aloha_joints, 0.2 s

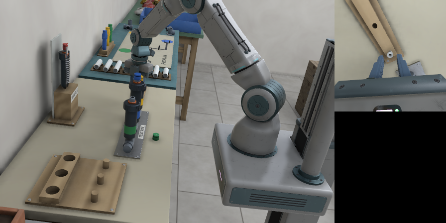R joints 29 41 -17 94 16 48 61, 476 -363 884, 0 1 -100, -91 41 0, 29. Torso joints 505. Camera 390 1003 1469, -3 -90 -44, -99 -2 12
[0.512, 0.718, -0.298, 1.636, 0.272, 0.832, 1.069, 0.26, 0.505]

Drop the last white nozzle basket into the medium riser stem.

[0.513, 0.722, -0.296, 1.638, 0.274, 0.825, 1.069, 0.26, 0.505]
